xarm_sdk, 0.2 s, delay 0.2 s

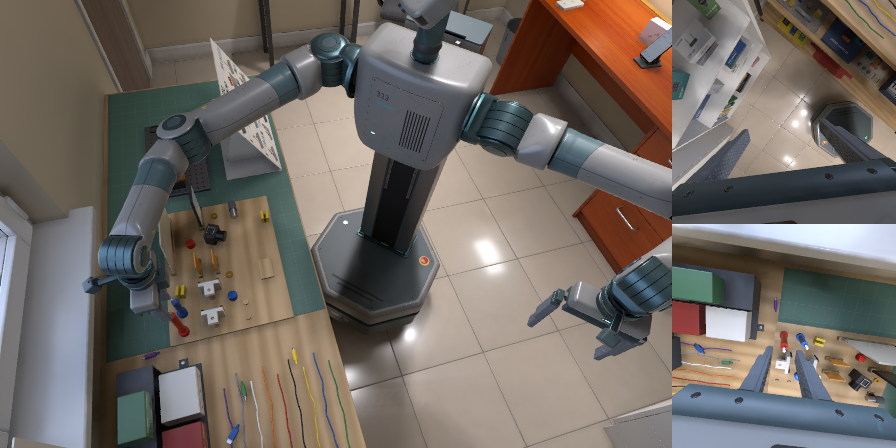R 772 -284 958, -1 0 -100, -72 -70 1, 42. L 433 533 1089, 0 0 -100, 0 -100 0, 128. Base. Camera 930 214 1928, -49 -23 -84, -48 87 5
right.set_servo_cartesian([772.2, -283.9, 957.7, 179.7, 0.1, -45.7])
right.set_gripper_position(276)
left.set_servo_cartesian([432.8, 532.9, 1088.6, 179.9, 0.1, 0.0])
left.set_gripper_position(850)
base.move(0.0, 0.0, 0.0)

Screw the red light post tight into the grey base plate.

right.set_servo_cartesian([771.3, -283.5, 935.2, 179.7, 0.1, -45.7])
right.set_gripper_position(258)
left.set_servo_cartesian([432.9, 533.0, 1088.6, 180.0, 0.2, 0.0])
base.move(0.1, 0.1, 0.0)
